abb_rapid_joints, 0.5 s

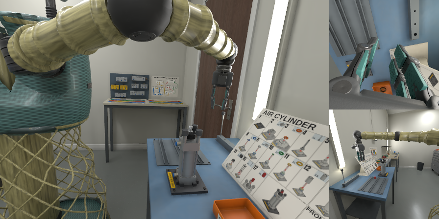R joints 103 43 80 90 100 89 -15, 824 -229 257, -1 0 -100, 88 -48 -1, 34. Torso joints 716. Base. Camera 471 -862 376, 16 96 -22, 99 -15 6
MoveAbsJ [102.6,42.8,79.6,89.8,99.9,88.8,-15.3], vmax, fine, tool0;
g_MoveTo 33.7;
Set_torso [716.1];
Set_base [0.0,0.0,0.0];

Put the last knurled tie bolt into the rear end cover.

MoveAbsJ [99.7,29.3,81.5,74.4,99.6,88.8,-34.6], vmax, fine, tool0;
g_MoveTo 36.7;
